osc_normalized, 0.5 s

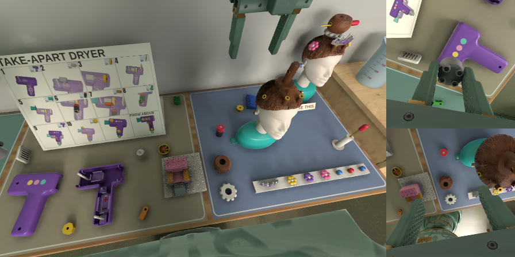R 441 -171 352, 0 0 -100, 1 -100 0, 71. L 393 419 185, 1 1 -100, -98 -18 -1, 30. Base. Head -9 57. Camera 157 -10 546, 53 -8 -84, -15 -99 0

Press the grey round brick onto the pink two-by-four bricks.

[0.000, 0.000, 0.000, 0.000, 0.000, 0.000, -0.28, -0.071, -0.730, -0.099, 0.003, -0.003, -0.025, 1.00, 0.000, 0.000, 0.000, 0.000, 0.000]
